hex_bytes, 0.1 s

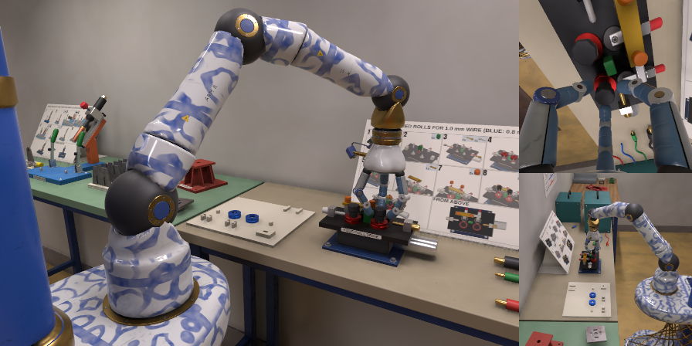R 266 291 754, -1 100 0, 99 1 13, 36, tips 0 -26 146, 22 13 146, -23 13 147. Base. Camera 389, 0 26 97, 100 2 0

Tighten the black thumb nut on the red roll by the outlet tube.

80080280580A80556FBE9800800800800800800800800800800800800
